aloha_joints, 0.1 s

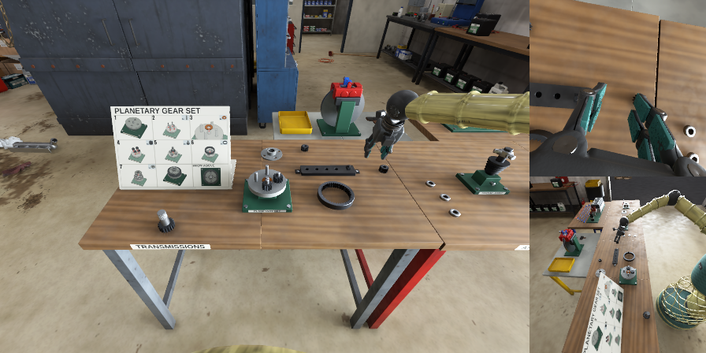R joints 114 36 54 83 98 57 43, 948 -247 956, 36 1 -93, 2 -100 0, 48. Torso joints 590. Base. Camera 134 17 1448, 75 16 -64, 20 -98 0
[1.998, 0.630, 0.945, 1.455, 1.711, 0.987, 0.747, 0.43, 0.590, 0.000, 0.000, 0.000]

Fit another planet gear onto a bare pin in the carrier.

[1.969, 0.639, 0.931, 1.387, 1.699, 0.963, 0.735, 0.43, 0.590, 0.000, 0.000, 0.000]
